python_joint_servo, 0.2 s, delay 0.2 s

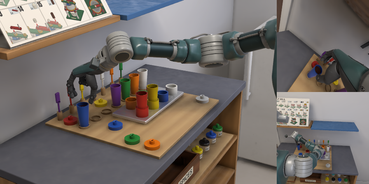R joints 65 13 -64 77 24 -73 54, 699 48 118, 17 1 -98, 98 6 17, 50, tips 15 14 125, 24 79 126, 6 79 125, -10 40 66, -21 39 59. Torso joints 691. Base. Camera -54 961 613, 47 -79 -38, -86 -50 -2
arm.servo_j([1.135, 0.226, -1.125, 1.348, 0.416, -1.271, 0.944])
arm.gripper.move(0.050)
arm.move_thumb(0.015, 0.014, 0.125)
arm.move_index(0.024, 0.079, 0.126)
arm.move_middle(0.006, 0.079, 0.125)
arm.move_ring(-0.010, 0.040, 0.066)
arm.move_little(-0.021, 0.039, 0.059)
torso.move(0.691)
base.move(0.000, 0.000, 0.000)

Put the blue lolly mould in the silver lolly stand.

arm.servo_j([1.108, 0.230, -1.156, 1.322, 0.396, -1.217, 0.967])
arm.move_index(0.024, 0.078, 0.126)
